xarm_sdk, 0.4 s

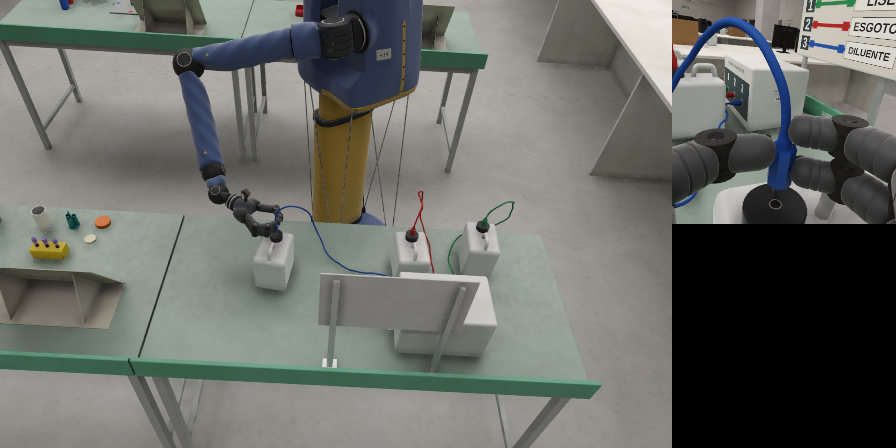R 449 -739 229, 92 39 -5, 39 -92 6, 8, tips 0 -17 158, 15 12 160, -15 15 161. Base. Camera 1556 -1356 1577, -54 43 -73, 58 81 5
arm.set_servo_cartesian([449.2, -739.4, 228.9, 128.1, -85.4, 74.9])
arm.set_gripper_position(43)
arm.move_thumb(0.0, -16.9, 157.9)
arm.move_index(15.2, 11.7, 160.3)
arm.move_middle(-15.2, 15.0, 160.8)
base.move(0.0, 0.0, 0.0)

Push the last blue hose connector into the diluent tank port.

arm.set_servo_cartesian([449.1, -740.1, 224.6, 128.2, -85.5, 74.9])
arm.set_gripper_position(0)
arm.move_thumb(0.0, -3.8, 150.5)
arm.move_index(15.2, -0.6, 153.7)
arm.move_middle(-15.2, 1.9, 153.7)
base.move(0.0, -0.1, 0.0)
